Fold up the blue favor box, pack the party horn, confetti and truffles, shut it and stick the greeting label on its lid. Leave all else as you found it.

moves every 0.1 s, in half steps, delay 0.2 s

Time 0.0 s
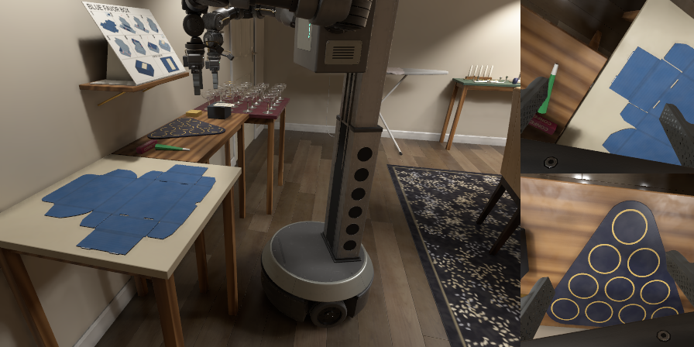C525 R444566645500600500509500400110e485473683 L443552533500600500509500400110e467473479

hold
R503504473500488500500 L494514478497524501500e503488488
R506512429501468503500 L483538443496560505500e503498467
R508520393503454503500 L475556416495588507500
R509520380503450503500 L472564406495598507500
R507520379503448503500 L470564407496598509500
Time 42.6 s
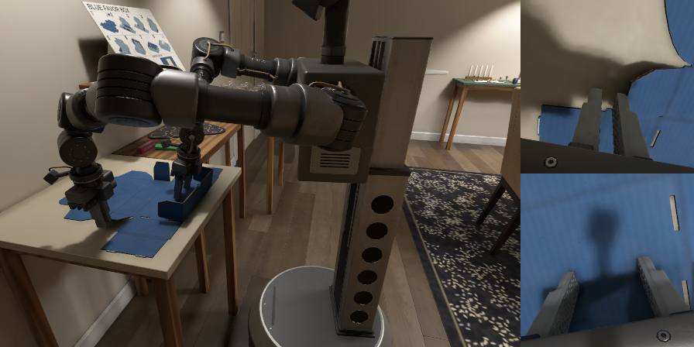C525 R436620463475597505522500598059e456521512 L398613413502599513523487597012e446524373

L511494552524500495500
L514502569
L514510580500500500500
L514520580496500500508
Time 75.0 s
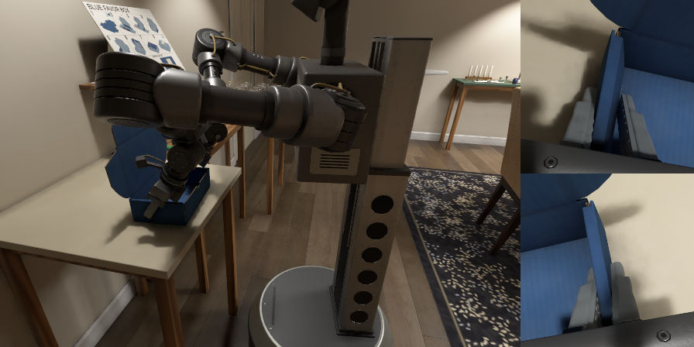C525 R433614480444583508515501599009e457515516 L424614426444582511515497599021e447523369

L497496492494498500491
L498496495496500500492
L497498497496500500493
L496500498497500501494
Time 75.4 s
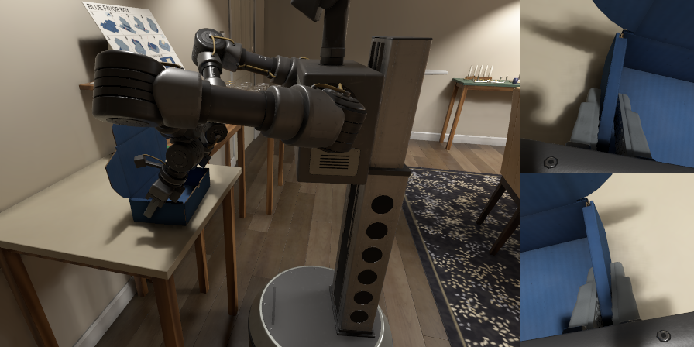C525 R433614479444583508514500599009e457515515 L423613424445583509515498599014e448522368

L498500499497500501495
L498500499498500499495
L498500499498500499495e500492506
Le499496502
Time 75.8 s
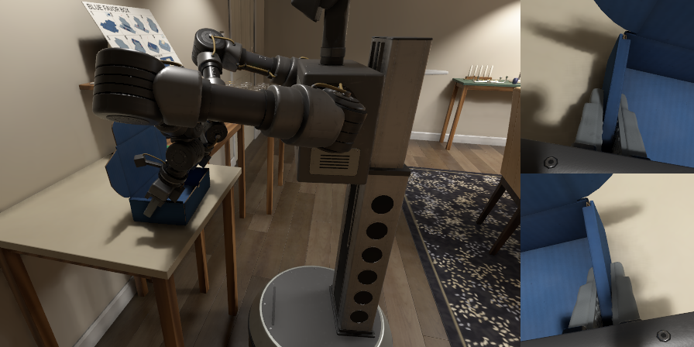C525 R433614479444583508514500599009e457515515 L423613424445583508515500599009e448521369

hold
hold
L499502502
L499506502503500499505
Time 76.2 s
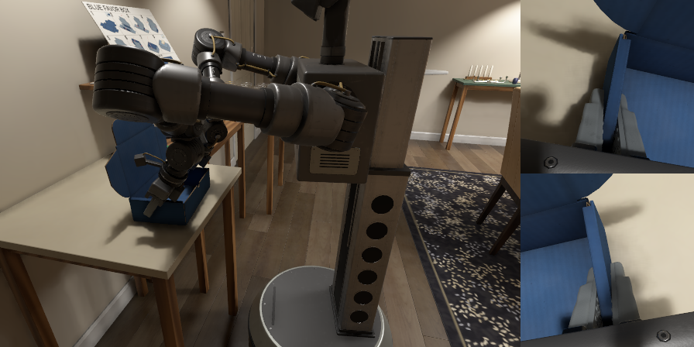C525 R433614479444583508515501599009e457515515 L423613424444583508514501599009e448521370

L499514502
L499520502
L499528502
L499534502
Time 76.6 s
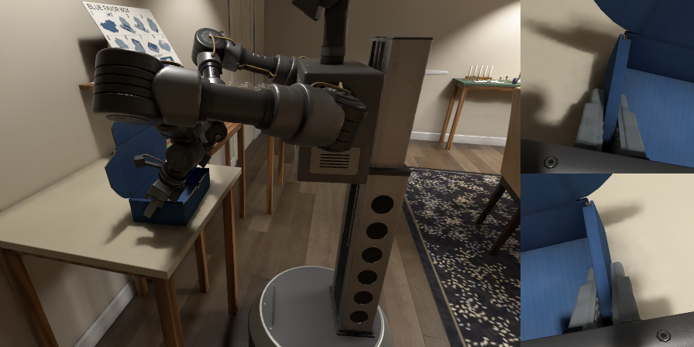C525 R433614479444583508515500599009e457515515 L423614424444583508514500599009e448521369

L499538502
L499540502500502500505
L497544501
L497546501e492534510
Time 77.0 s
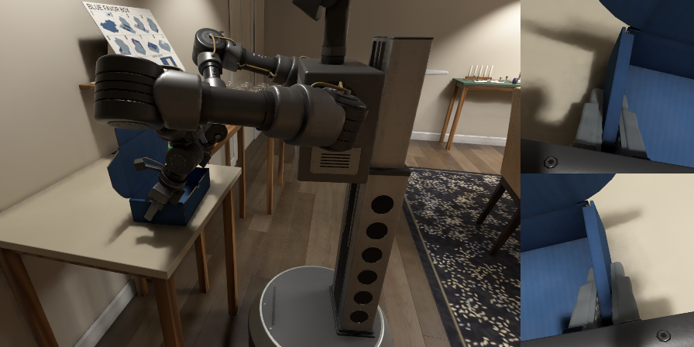C525 R433614479444583508515500599009e457515515 L424616424446584508514500599010e447524368

Le492534510
hold
hold
R496510500 L493530501502500510490
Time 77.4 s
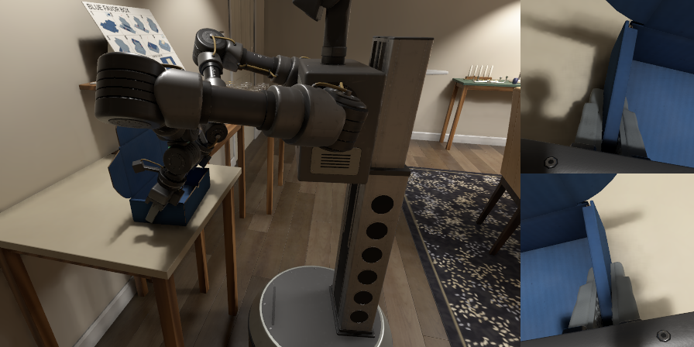C525 R433614480444582508515500599009e457515515 L424617424450586507514500599010e447523369

R494506500 L491520501502500505500
R492504499 L491512501502500501500
R490502498501498498500 L491504501501500498500
R492500499 L493502501
R496498498 L495498502
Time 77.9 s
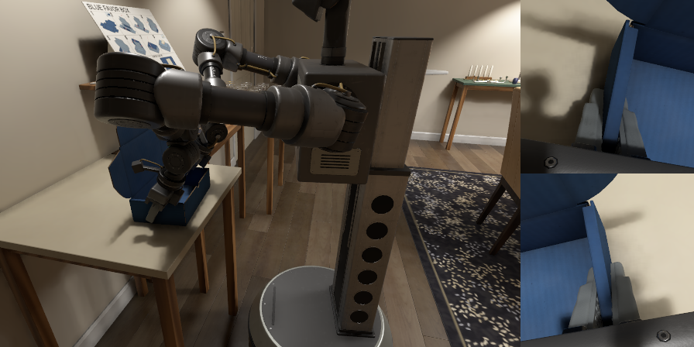C525 R433614480444582508515500599009e457515515 L424617424451587507514500599009e448523368

R500480500 L497480503500502500500
R497464503498500499500 L493460506
R489462511498504499500 L478460517500506500500
R479476519498508499500 L463476526500510500500
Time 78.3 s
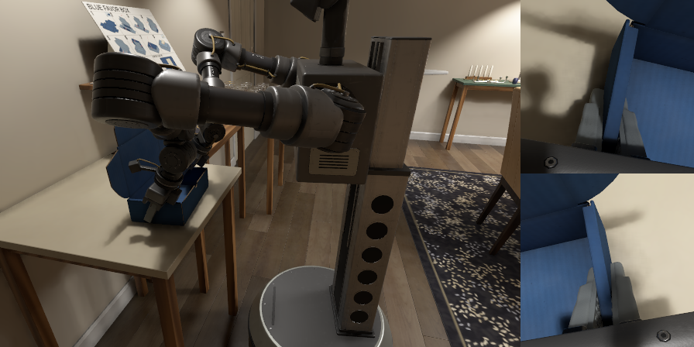C525 R431613480444583508515500599009e457514516 L423616424452588507514500599009e448522368

R470488524498510499500 L449490533502512501500
R468494525500510500500 L444494535502512501500
R469494526500512500500 L443494537501512503500
R471494527498512499500 L445492538501512503500e493500523
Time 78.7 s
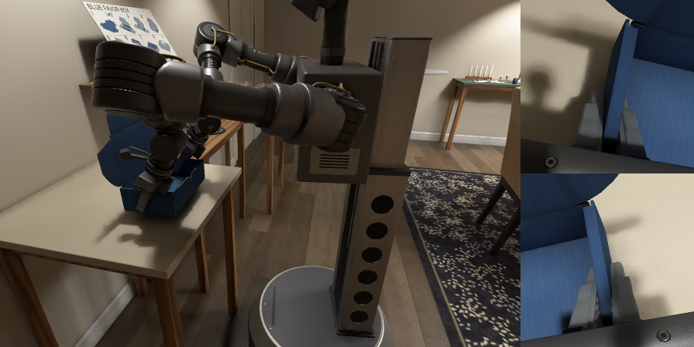C525 R428607483445583511519500598009e458510520 L417611428453588510520500598009e449519368

R469494528498512499500 L446494536501512503500e493502523
R470494524498510499500 L449494533501510503500
R480496516 L467496523501506503500
R493498506498502499500
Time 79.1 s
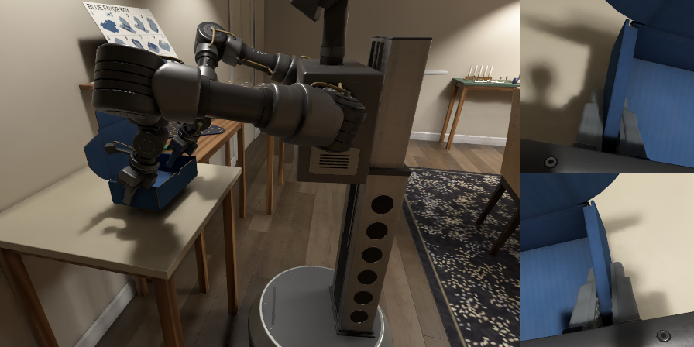C525 R421606489446582516528500596009e458510524 L405609435454588514529500596009e447520371

R501500498
hold
hold
B500500501
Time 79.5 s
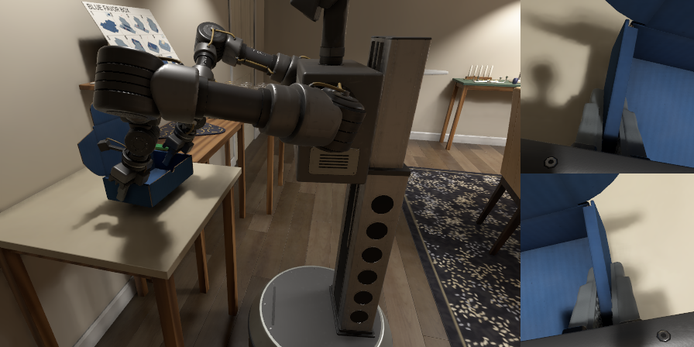C525 R419605491446582517531500595009e458510526 L401609437454588515531500595009e447520373

B501500507
B502500515
B502500524
L499502497 B503500531
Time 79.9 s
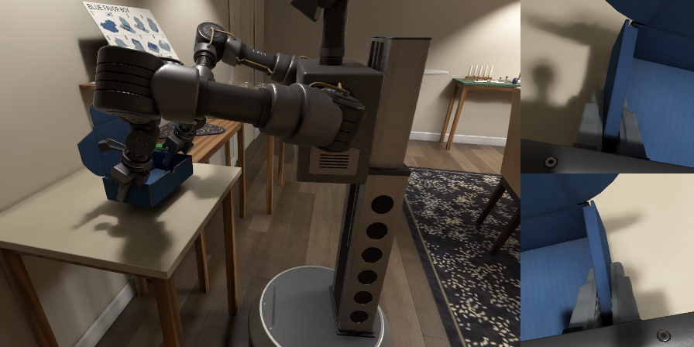C525 R418605490446582517530500595009e457510525 L401609437454588515531500595009e447520373

R502500494 B503500539
B504500546
L501500498 B505500553
R502500496 B506500559
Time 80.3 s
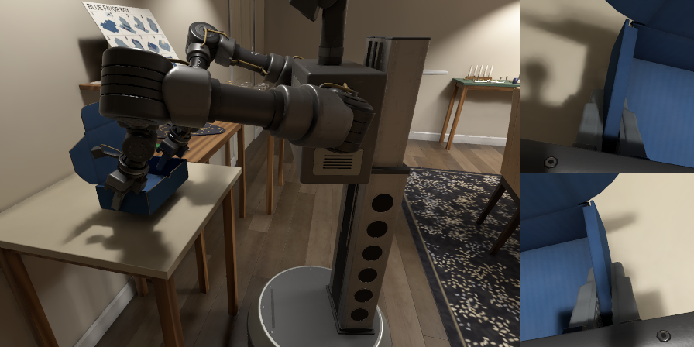C525 R415605478445582512522500598009e451510516 L403609423453588511523500597009e454521364

B506500565
B506500570
L500498500 B507501576
B507501579
